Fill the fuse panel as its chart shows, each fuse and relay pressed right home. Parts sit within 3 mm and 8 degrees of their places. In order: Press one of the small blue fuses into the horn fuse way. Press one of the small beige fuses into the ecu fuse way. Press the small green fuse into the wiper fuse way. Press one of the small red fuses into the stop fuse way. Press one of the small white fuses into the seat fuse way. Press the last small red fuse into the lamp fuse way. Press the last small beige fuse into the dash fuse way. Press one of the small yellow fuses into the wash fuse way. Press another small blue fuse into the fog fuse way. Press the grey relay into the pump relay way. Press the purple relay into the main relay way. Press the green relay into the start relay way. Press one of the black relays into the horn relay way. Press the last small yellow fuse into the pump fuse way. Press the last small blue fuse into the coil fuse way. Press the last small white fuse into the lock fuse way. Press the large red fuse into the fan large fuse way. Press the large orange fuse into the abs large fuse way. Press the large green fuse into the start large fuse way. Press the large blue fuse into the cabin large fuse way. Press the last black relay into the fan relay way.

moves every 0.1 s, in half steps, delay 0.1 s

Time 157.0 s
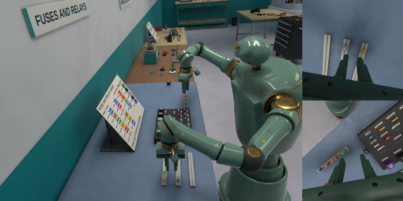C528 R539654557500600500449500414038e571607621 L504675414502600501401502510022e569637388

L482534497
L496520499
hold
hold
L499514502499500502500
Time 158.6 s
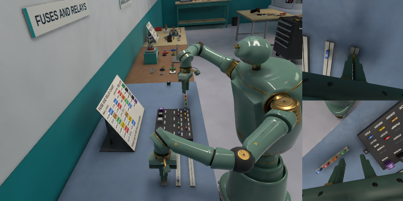C528 R539654556500600500449500414038e571607621 L497686414500600500400500509004e566644394

L502490501
L502476501
L502454505
L505436515
L512434543
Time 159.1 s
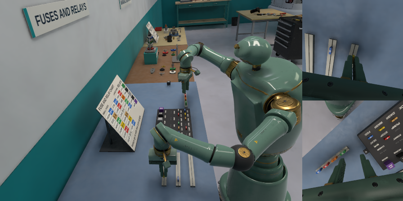C528 R539654556500600500449500414038e571607621 L497679415499600500400499509004e565641393

L520446573
L525468594
L526488603
L527498606
L527500606
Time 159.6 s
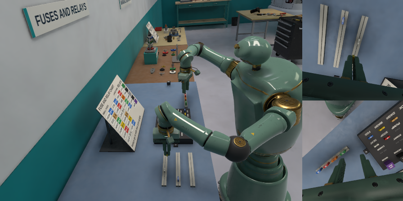C528 R539654557500600500449500414038e571607621 L503670437499600499400499509004e562633396

L527498606
L527498606
L528498604e474498552
L528498604
L528498604
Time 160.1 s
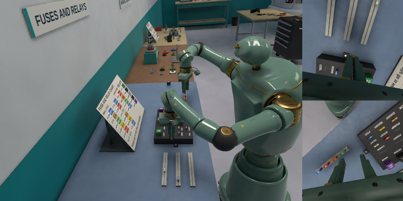C528 R539654557500600500449500414038e571607621 L510670465500600499400500509004e555630408

L528498604
L528498604
L528498604
L526498603e487498581
L526498603
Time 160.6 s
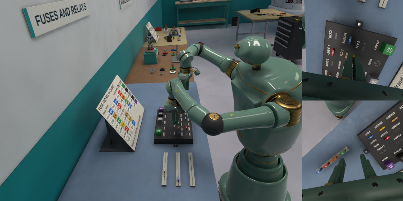C528 R539654557500600500449500414038e571607621 L518670494500600499400500509004e549627428

L525502599
L523508587502500501500
L515522557
L507530526
L500522504
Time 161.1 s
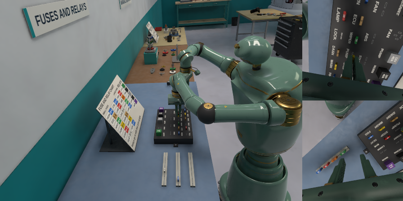C528 R539654557500600500449500414038e571607621 L524673515500600499400500509004e549628448

L500508500
hold
hold
hold
L501502498
L503506499501500498500
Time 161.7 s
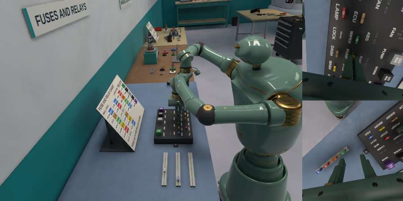C528 R539654557500600500449500414038e571607621 L523675516500600500400500509004e549630448

L503508499
L503508499
L502510501
L500510500
L500512500
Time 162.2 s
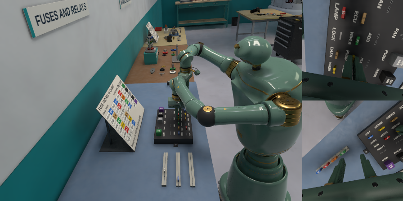C528 R539654557500600500449500414038e571607621 L524677516500600500400500509004e549631448

L501514498
L500514500
L500514500500500500500
hold
hold
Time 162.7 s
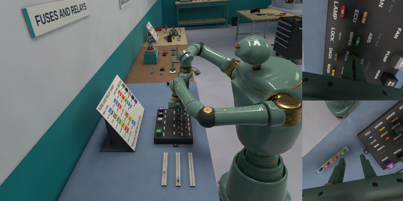C528 R539654556500600500449499414038e571607621 L524679516500600500400500509004e549633448

hold
L500502500
L500498500
L500496500
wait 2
L500498500502500501515
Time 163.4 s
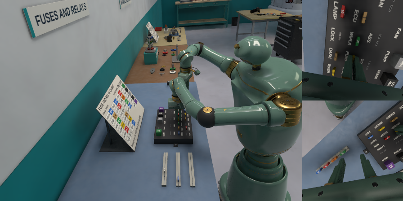C528 R539654557500600500449500414038e571607621 L524679516501600500400501509004e549632448

L500498500502500501511
L503500499
L503498499
L502486501
L501474498
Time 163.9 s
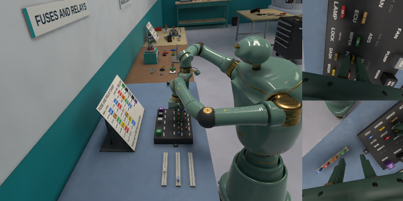C528 R539654557500600500449500414038e571607621 L524677516500600501400500509015e549632448

L501464481
L498460461498500499507
L493474431e499490440
L492492407500500500500e503508418
L490502396
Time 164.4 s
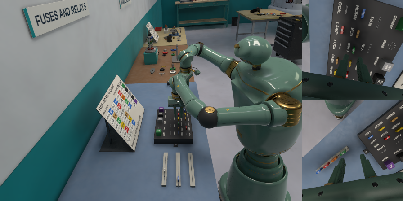C528 R539654557500600499449499414038e571607621 L522671505500600500400500509022e548627440

L490502396
L491504397
L491504397498500499500
L491504397
L491502397e532514426
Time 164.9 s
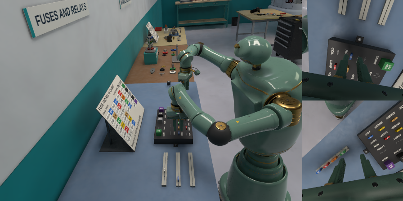C528 R539654557500600499449499414038e571607621 L519671477500600501400500509022e552630415

L491502397e534516432
L490502396
L490502396
L491502397497500501500
L491502398
